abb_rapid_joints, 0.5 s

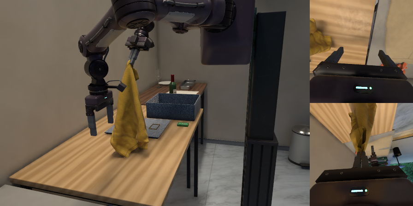R joints 88 42 -76 116 -67 1 90, 462 6 1225, 20 54 -82, -96 27 -5, 2. L joints 95 61 -113 102 -71 -1 130, 452 318 1030, 0 0 -100, 0 100 0, 110. Torso joints 901. Base. Camera 17 1010 1333, 31 -91 -27, -95 -31 -4
T_ROB_R: MoveAbsJ [87.6,41.7,-75.6,116.4,-67.4,0.8,90.4], vmax, fine, tool0;
T_ROB_R: g_MoveTo 2.4;
T_ROB_L: MoveAbsJ [95.1,61.1,-113.2,102.0,-71.0,-1.4,130.1], vmax, fine, tool0;
T_ROB_L: g_MoveTo 110.0;
Set_torso [901.3];
Set_base [0.0,0.0,0.0];

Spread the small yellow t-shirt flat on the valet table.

T_ROB_R: MoveAbsJ [87.6,41.7,-75.5,116.5,-67.4,0.7,90.5], vmax, fine, tool0;
T_ROB_R: g_MoveTo 0.0;
Set_base [0.0,-0.1,0.0];
